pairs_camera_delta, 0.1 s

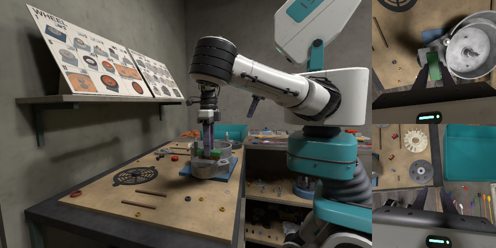R 418 -56 1147, -28 91 31, 54 -12 83, 40. L 91 108 689, 3 99 12, 41 -12 90, 35. Base. Camera 1153, -3 -99 -11

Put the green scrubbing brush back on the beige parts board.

R: position x=+0 y=+0 z=+0 | L: position x=-1 y=+5 z=+2 rotation rx=+0.0 ry=+0.0 rz=-0.3 grip=-35
